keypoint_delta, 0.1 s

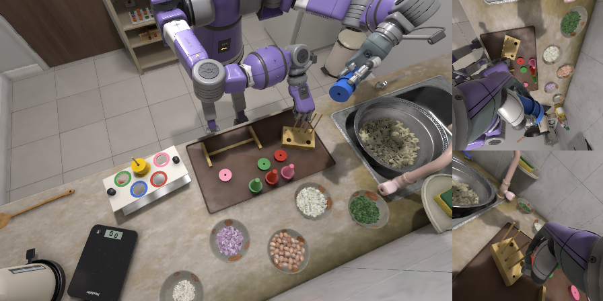R 257 720 487, -3 100 -3, 38 -2 -92, 0, tips 18 37 106, 19 53 108, 6 43 70, -10 40 61. L 293 456 395, -70 5 -71, 9 -98 -16, 32, tips 14 -23 124, 23 -69 125, 5 -70 125, -10 -43 55. Base. Camera 855, -2 90 44, 100 2 0

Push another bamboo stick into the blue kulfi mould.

R500493500t501505498i501495498m500500497r500500497 L500500500499515502501485498t505461484i498521493m500520492 B500500500
